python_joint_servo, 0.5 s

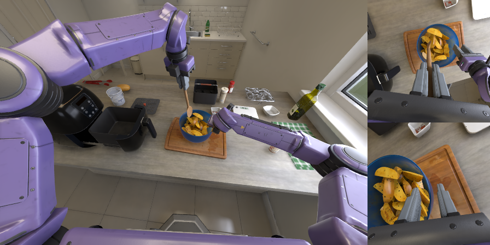R joints 80 46 95 113 22 96 62, 565 -146 133, 55 -4 -84, -33 -93 -17, 34. L joints 136 9 57 66 110 92 -13, 581 22 368, 21 -15 -97, -50 -87 3, 11. Torso joints 826. Base. Head 2 48. Camera 129 4 641, 67 3 -74, 4 -100 0
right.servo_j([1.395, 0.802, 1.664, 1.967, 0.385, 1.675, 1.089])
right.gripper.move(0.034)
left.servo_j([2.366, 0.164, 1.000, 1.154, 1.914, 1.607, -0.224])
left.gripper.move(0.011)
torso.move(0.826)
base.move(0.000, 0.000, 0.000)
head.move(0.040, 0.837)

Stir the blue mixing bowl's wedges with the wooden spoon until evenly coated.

right.servo_j([1.371, 0.788, 1.656, 1.927, 0.378, 1.636, 1.095])
right.gripper.move(0.015)
left.servo_j([2.351, 0.103, 0.927, 1.225, 1.851, 1.499, -0.109])
left.gripper.move(0.000)
